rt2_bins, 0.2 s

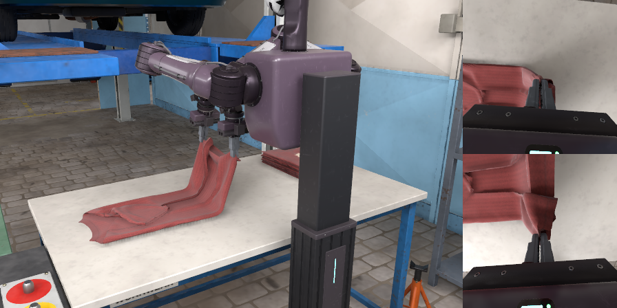R 283 72 220, 0 0 -100, 0 -100 0, 2. L 519 75 219, 25 -1 -97, 0 -100 1, 3. Base. Camera -971 846 681, 82 -50 -30, -52 -85 0

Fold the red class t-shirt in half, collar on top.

0 128 127 128 128 128 128 255 128 127 127 128 128 128 253 128 128 128
